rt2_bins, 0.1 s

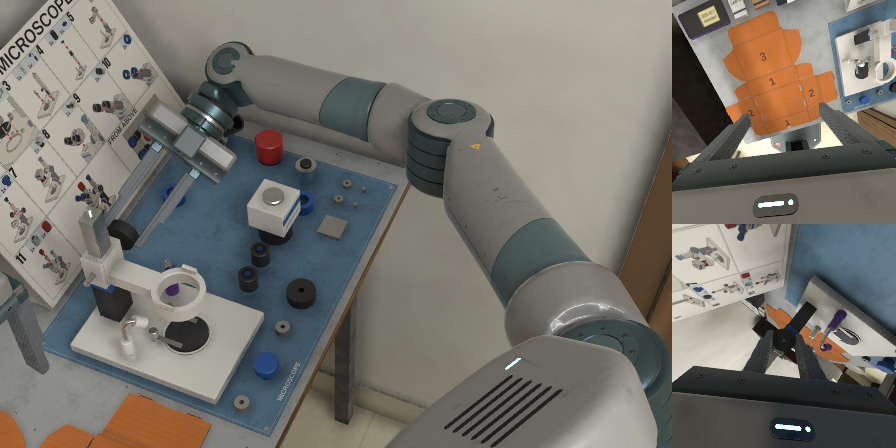R 735 -309 932, 9 90 -43, -84 -16 -51, 40. L 588 31 1092, 0 0 -100, 0 -100 0, 128. Base. Camera 31 258 1969, 35 -54 -77, -84 -55 0

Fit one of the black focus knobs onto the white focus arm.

0 128 132 127 128 128 128 255 128 128 128 128 128 128 0 128 128 128
